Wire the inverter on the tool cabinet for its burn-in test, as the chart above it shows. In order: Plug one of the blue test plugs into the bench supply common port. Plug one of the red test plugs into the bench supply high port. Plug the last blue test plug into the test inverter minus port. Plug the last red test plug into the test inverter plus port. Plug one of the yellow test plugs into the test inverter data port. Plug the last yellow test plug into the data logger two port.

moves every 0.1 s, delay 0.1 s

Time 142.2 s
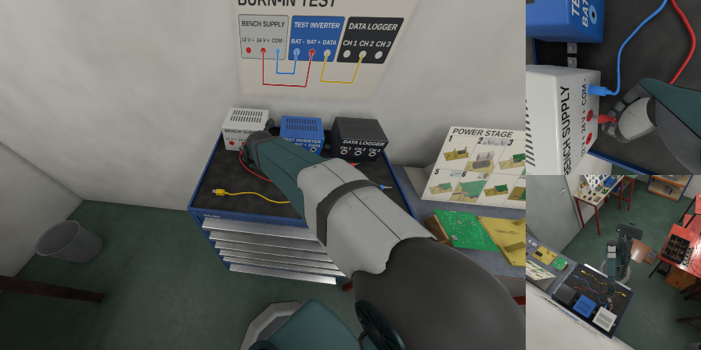C550 R484610371441528576538592495000t515537623i516559625m506545564e534544252 E555550

R501500509500500499500
R501500508
hold
hold
hold
R499500502t503519493i504480492
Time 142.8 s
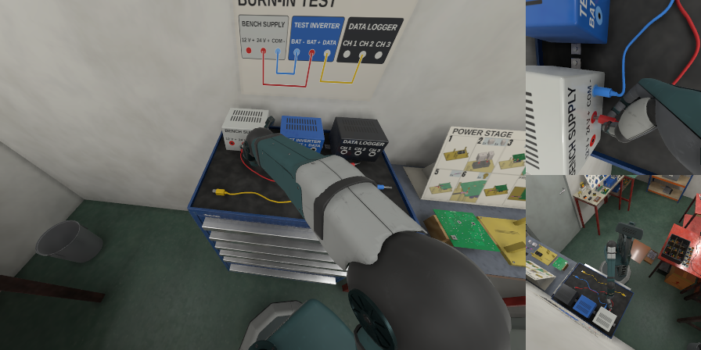C550 R484610373441529576539592495000t514537623i516559625m507545563e533545254 E555550

R499500500t501500500i500499500
R499499499501500500500t500498500i499502500
R500499499t499496500i498504500
R500500494
R499501490500500501500
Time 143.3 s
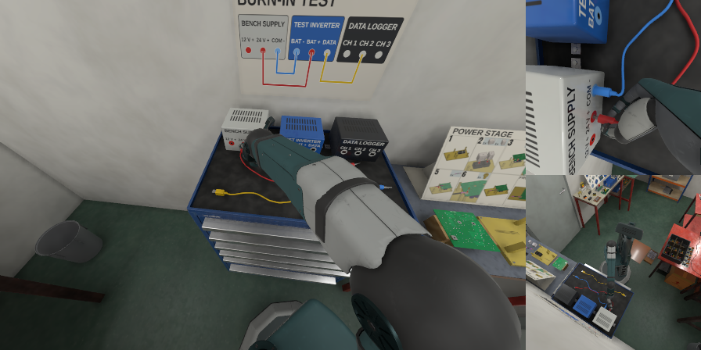C550 R484609372441528576538592495006t515533624i516563625m507545563e533544253 E555550

R498500488t500497500i499500500m500499503
R499500488500500501500t500503501i500495500m499499512
R499500492m499499511
Ri501494500
Rt500505500i500494500
